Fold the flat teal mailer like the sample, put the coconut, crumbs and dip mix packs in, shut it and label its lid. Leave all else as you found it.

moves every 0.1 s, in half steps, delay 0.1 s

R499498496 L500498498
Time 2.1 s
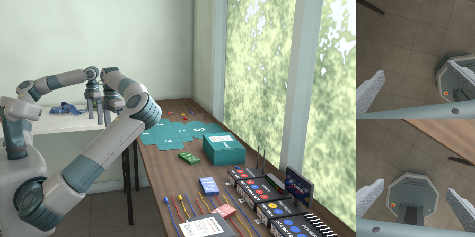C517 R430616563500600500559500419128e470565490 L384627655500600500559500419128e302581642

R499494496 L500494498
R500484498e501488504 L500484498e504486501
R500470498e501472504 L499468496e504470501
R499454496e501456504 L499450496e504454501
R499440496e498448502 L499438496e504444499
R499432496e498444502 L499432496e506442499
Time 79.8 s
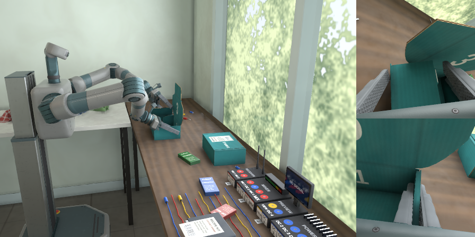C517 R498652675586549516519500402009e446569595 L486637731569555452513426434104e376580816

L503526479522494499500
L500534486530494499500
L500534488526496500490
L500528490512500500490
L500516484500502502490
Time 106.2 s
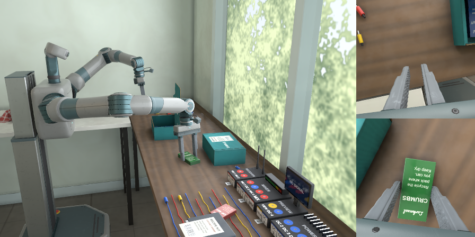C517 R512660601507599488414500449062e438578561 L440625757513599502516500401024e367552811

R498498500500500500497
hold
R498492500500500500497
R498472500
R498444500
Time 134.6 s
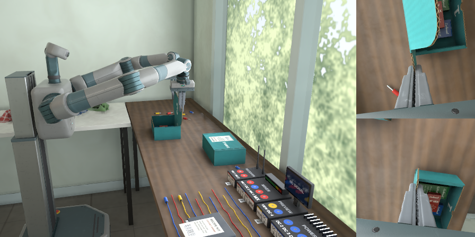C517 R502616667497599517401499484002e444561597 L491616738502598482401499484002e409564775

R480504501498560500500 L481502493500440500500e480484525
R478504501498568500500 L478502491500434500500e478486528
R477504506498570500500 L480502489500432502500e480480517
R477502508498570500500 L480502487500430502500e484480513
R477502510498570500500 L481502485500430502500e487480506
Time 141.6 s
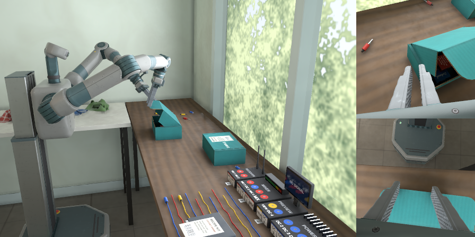C517 R454613688466594494485500599064e438546616 L465623737563572471481477404015e362542808

R489520496 L565480486483530511500e554588522
R489524496 L573486475482536513500e575610517
R487528496 L579488463478542516500
R487534496 L584498438476546518500
R487538496 L586508412475548520540
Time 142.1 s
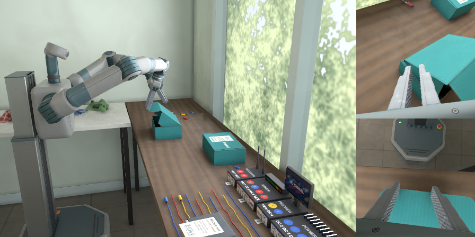C517 R452617687466594494485501599064e439547614 L480620733546572449463463415015e373557810

R489532496e504510501 L576526387474544518540
L563540371476538516540
L550550365479534511536
L541552362483530511500e610600386
L524554383487522508500e583586406
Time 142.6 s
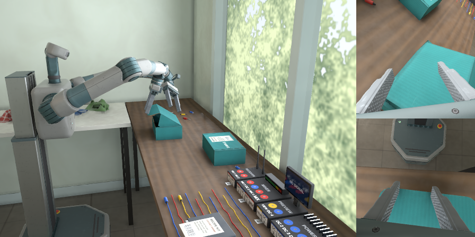C517 R450622687466594494485500599064e439548613 L494627710519567428447445435090e400578794

L505554412e548562442
L488546449
L482530474
L484518490
L491508497
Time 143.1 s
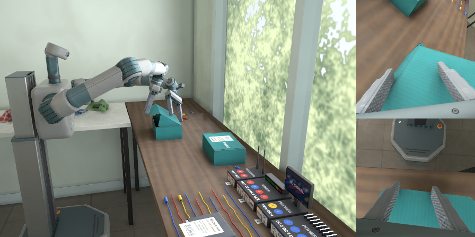C517 R450622687466594494485500599064e439548613 L495636696512564424444441442090e410589784

hold
hold
hold
hold
R482496491500498500500 L498502498502498500500
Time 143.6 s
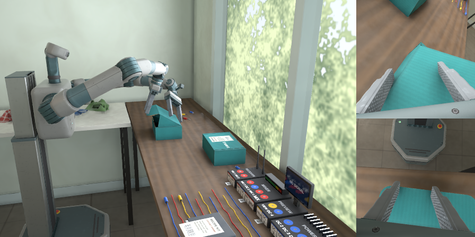C517 R450622687466594494485500599064e439548613 L494637696512563424444441442090e409590784

R469496485500494500500 L498502500502494500500
R465498483
R474504488 L498496500
R491514495
R506526501
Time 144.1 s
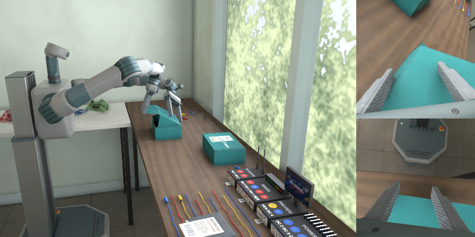C517 R446623685466594493482500598064e438547611 L494637696514564424445441440090e409590785

R514538502
R517544503
R521550503501500496500
R525550502502500490500
R533548505505500479500
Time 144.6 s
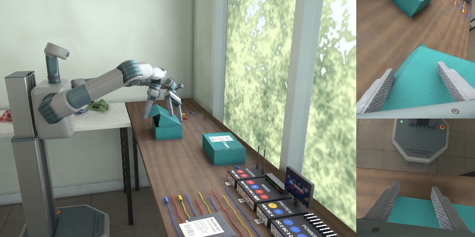C517 R448631686466594493482501598064e441551612 L495637696515564424446441440090e409590785

R539542506506500471500
R548532507509500464500
R552520508508500460500
R554510508508500460500
R550504508507500465500
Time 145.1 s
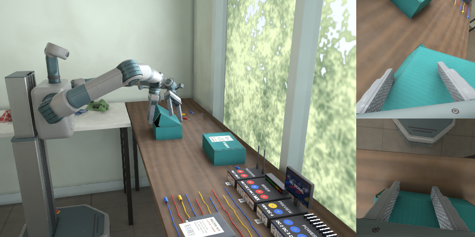C517 R456639687486599497482500598064e440551610 L495636696515563424446441440090e409589785

R535500507504498475500e490480504
hold
hold
R504496499501500496500
R502496500
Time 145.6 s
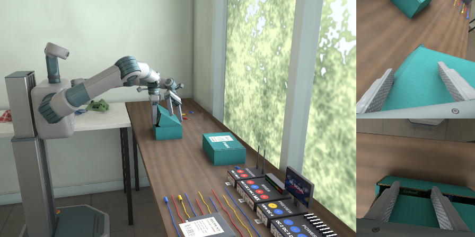C517 R461639688498600499482501598064e438547610 L495636696515563424446440440090e409589785

hold
hold
R500496500501500494500 L495512497
R500496500502500488500 L495518497
R500498500503500483500 L493524497
R502498498503500481500 L493526497
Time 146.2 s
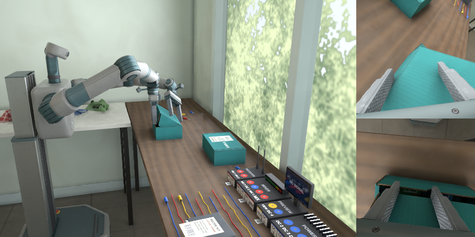C517 R461640688501600500482500598064e438546610 L495637696515563424446440441090e409590785

L494526499
R498498498 L496524499
R485498496
R475498494500500500500 L495516497504502501500
R475498494500500502500 L495516495510502502500
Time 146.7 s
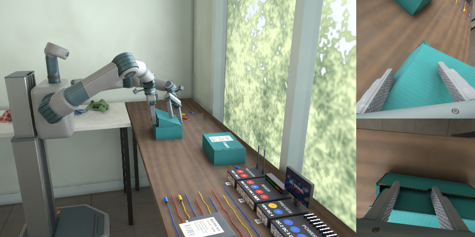C517 R461640688509600501482500598064e436543609 L495641696515563424446441440090e409592786

L497520492517502503500
L497526492523500505500
R496496499 L497526492525500504500
R498484498500500498500 L497520494
R502470500499500496500
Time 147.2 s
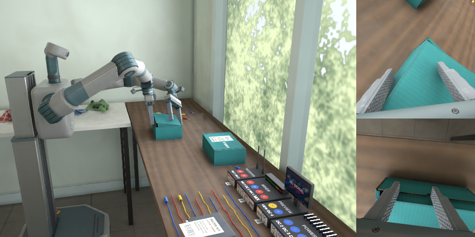C517 R458639687508600501482500598064e436542608 L495644695513570430447445435090e411589782

R529470506501500492500 L498508498506500501500
R556482510501500492500
R556508510501500492500
R535530505501500496500
R512540502
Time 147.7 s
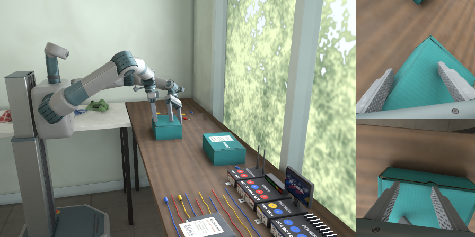C517 R464636688512599501482501598064e435542609 L495645695512573433447448433090e412587780

R502536500
R500524498
R500510498 L498498498
R498488498 L504484499e506490487
R497470496 L508468501
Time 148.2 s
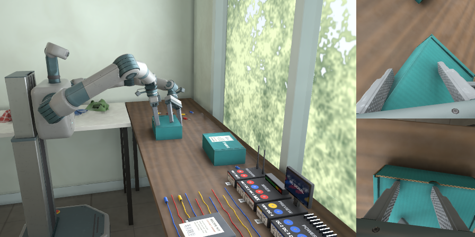C517 R466642689513599502482500598064e437545610 L495646695512574434447448433090e412587780

R489442496e483472497 L510444500
R481426495 L506430501
R479438497 L502440500
hold
hold
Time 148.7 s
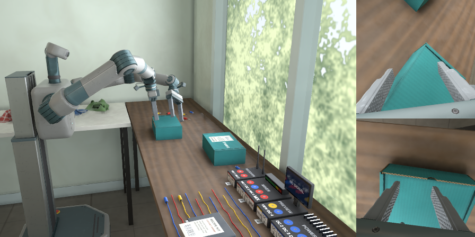C517 R464632688513599502482500598064e434539608 L497636695512574434447449433090e412582778

hold
L500498500
hold
R508494470495488495464 L496488499
R527490425486466488500 L498476498
